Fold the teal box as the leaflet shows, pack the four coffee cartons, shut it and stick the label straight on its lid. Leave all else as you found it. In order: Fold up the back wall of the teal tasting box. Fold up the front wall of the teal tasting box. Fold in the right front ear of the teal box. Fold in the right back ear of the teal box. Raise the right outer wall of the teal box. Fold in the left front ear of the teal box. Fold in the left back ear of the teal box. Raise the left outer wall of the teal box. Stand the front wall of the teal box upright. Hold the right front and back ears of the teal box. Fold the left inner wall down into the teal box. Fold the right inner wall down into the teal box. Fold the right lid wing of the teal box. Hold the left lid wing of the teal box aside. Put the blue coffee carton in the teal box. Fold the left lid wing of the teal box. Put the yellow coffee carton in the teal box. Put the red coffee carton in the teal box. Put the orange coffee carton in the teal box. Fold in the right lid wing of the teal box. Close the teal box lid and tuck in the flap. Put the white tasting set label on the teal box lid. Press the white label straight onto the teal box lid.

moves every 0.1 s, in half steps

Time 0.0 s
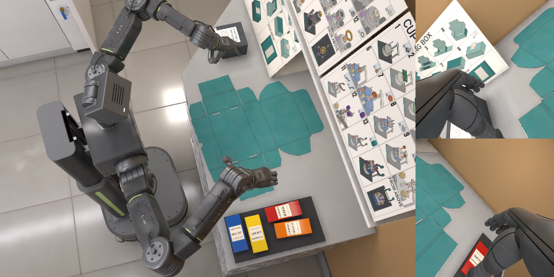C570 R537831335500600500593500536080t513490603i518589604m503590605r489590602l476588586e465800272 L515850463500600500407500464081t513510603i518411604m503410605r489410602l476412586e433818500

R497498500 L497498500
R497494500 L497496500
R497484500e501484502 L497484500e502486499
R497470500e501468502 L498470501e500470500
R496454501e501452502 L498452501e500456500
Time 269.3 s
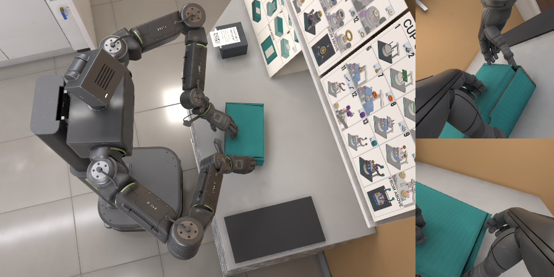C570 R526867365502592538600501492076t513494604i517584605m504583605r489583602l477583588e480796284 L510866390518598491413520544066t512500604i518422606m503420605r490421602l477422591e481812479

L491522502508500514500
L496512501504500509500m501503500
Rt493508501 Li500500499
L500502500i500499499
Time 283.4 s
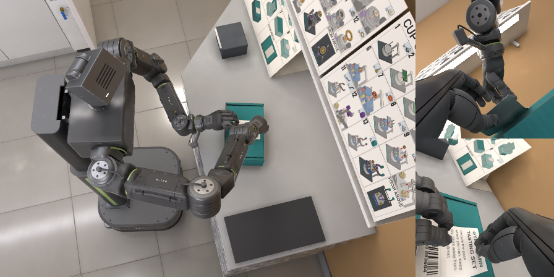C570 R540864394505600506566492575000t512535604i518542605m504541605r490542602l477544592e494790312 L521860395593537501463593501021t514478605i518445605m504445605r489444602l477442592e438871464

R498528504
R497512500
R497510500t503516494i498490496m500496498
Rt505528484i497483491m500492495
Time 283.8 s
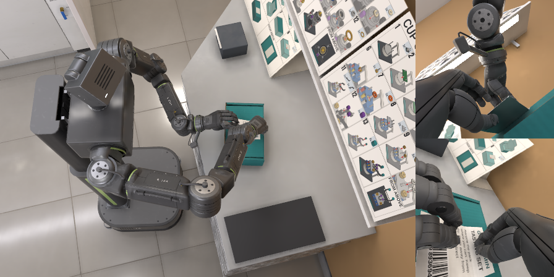C570 R540866395506600507567491574000t512536603i518542605m504541605r490542602l477544592e494792313 L521860395593536501464593502021t513478605i518445605m504445605r489444602l477442592e439871464

Rt506533478i497479489m501490494
hold
Rt507526482m502492496 L499498498t499500499
Rt506522485m502493496
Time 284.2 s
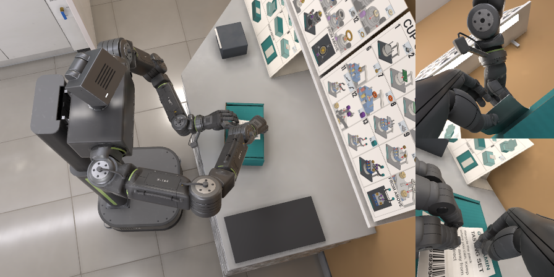C570 R540867395506600507567491574000t512546599i518540605m503539604r490542602l477544592e494792313 L521860395593537501463593501021t513478605i518445605m504445605r489444602l477442592e439871464

Lt499501499
Rt505519487i497483491 L496500501t499501500
Rt504517490i498485492m500494497 L483500500
Rt504516491 L468500501
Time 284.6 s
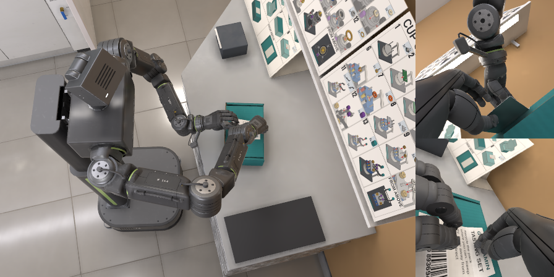C570 R540867395506600507567491574000t512546599i518539604m503539604r490542602l477544592e494792313 L520860395593536501464593502022t513480604i518445605m504445605r489444602l477442592e438871464

Ri498486492 L458500501
Rt503508497i500493495m501499500 L456500501
Rt502500501i501498498m501501501 L468500501t500498500
Rt500492503i501503501m500503502
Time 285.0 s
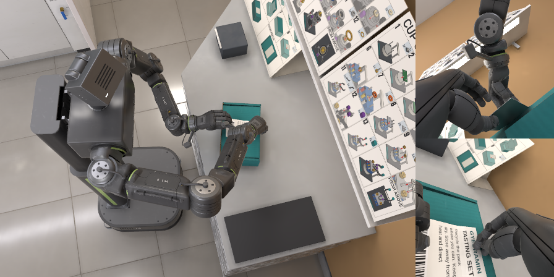C570 R540867395506600507567491574000t512547600i519535602m503537603r490542602l477544592e494792313 L515861396593536501464593502023t512480605i518445605m504445605r489444602l477443592e434871465

Rt498491503i500505502m500504502 Lt500498500
Ri500503502
Ri501503502 Lt500498499
Rt498492503 Lt500499500
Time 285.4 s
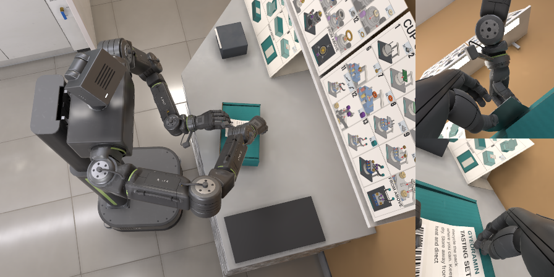C570 R540867395506600507567491574000t512545601i519538603m504538603r490542602l477544592e494792313 L513861396593536501464593502021t513478604i518445605m504445605r489444602l477443592e434871465

Ri502503502 Lt500498500
R496504498t497492502 Lt500499500
R486496498500502500500i502503502
R472488496t496492502i502504502
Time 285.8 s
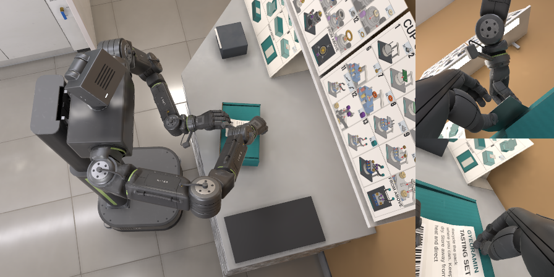C570 R540867394506600507567491574000t512544600i520538604m504538603r490542602l477544592e494792312 L514861395593537501463593502019t513477604i518445605m504445605r489444602l477443592e434871465

R458490497500504500500t496493502
R451496494i501501500m499503502
R461510494
R479518496
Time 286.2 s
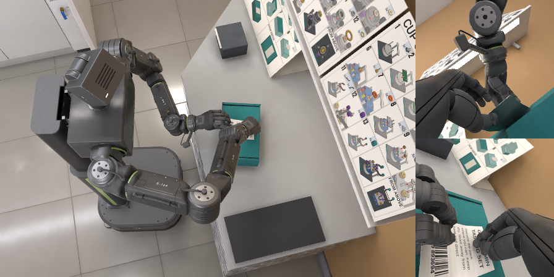C570 R533866394506600507568491572000t512544600i521539604m503537603r490542602l477544592e493794308 L513861396593537501463593502019t513477604i518445605m504445605r489444602l477443592e434871465

R493518498t495493502
hold
Ri502502501
hold
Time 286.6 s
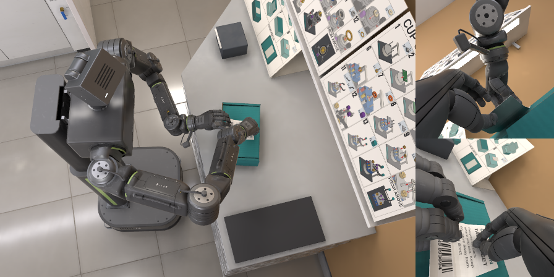C570 R532867393506600507568490572000t512544600i521539604m503537603r490542602l477544592e493795308 L513861396593536501463593502019t513477604i518445605m504445605r489444602l477443592e434871465

Rt495493501
hold
R496512501
L497500500
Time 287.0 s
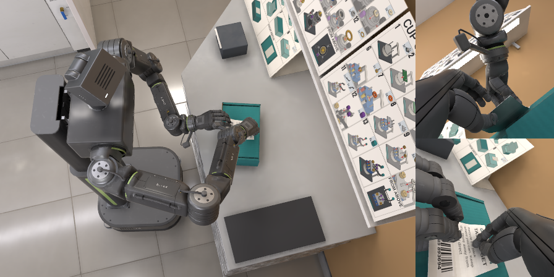C570 R532867393506600507568490572000t512543599i521538604m503537603r490542602l477544592e493795308 L513861396593537501463593502019t513477604i518445605m504445605r489444602l477443592e434871465

Rt495494502 L492500499
L486500501
L481500502
L480500503
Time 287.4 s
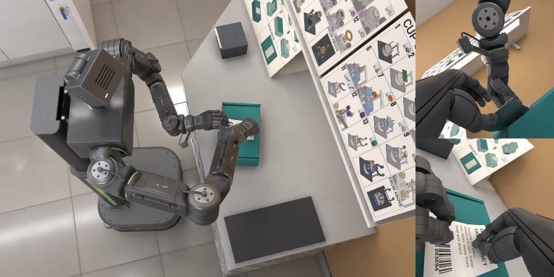C570 R532867393506600507568490572000t512543599i521538604m503537603r490542602l477544592e493795308 L512861396593536501464593502019t513477604i518445605m504445605r489444602l477443592e433872466

L478500501e476504498
L481500502e474506495
L487500500e478506494
hold
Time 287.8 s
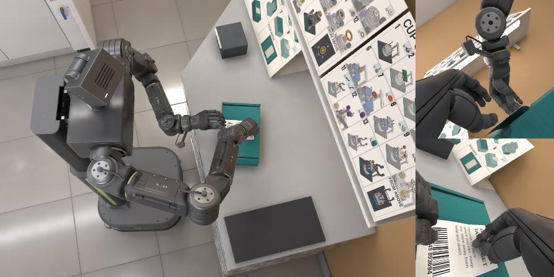C570 R532867393506600507568490572000t512543599i521538604m503537603r490542602l477544592e493795308 L508861396593537501463593502019t513477604i518445605m504445605r489444602l477443592e429872465

Ri502504501
hold
Rt494494502
L499496506
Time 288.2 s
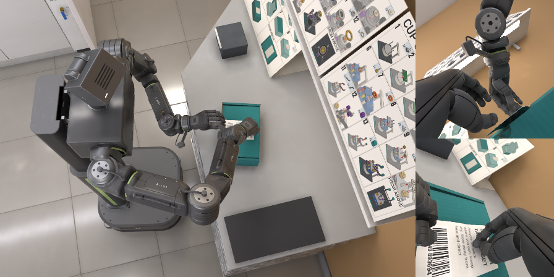C570 R532867394506600507568490572000t512543599i521538604m503537603r490542602l477544592e493795308 L508861396593537501463593502019t513477604i518445605m504445605r489444602l477443592e428873465

L506484535499502506500
L515470566499506508500
L524472579497514520500
L528480571496522528500
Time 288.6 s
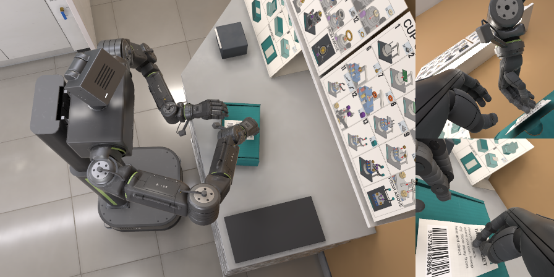C570 R532867394506600507568490572000t512543599i521539604m503537603r490542602l477544592e493795308 L511857406590544496456590503019t513477604i518445605m504445605r489444602l477443592e428868474

L529490563494526535500e522430596
Re502500506 L529494558493526538500e526418595
L530494557494528539500
L530494557496528538500
